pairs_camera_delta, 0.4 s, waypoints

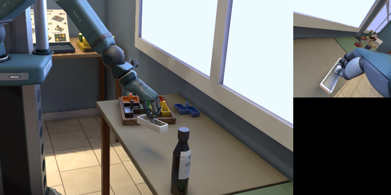R 15 60 1234, 15 84 52, 74 24 -62, 1, tips 15 37 124, 24 60 125, 6 47 123. Base. Camera 647, 4 -94 -35

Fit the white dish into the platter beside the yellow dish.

position x=+1 y=+0 z=+1 rotation rx=+0.1 ry=+0.0 rz=+0.0 grip=-1 thumb thumb_x=+3 thumb_y=+9 thumb_z=-3 index index_x=-1 index_y=-9 index_z=-2 middle middle_x=-1 middle_y=-2 middle_z=+0 | base forward=+44 left=+2 turn_left=+6.1
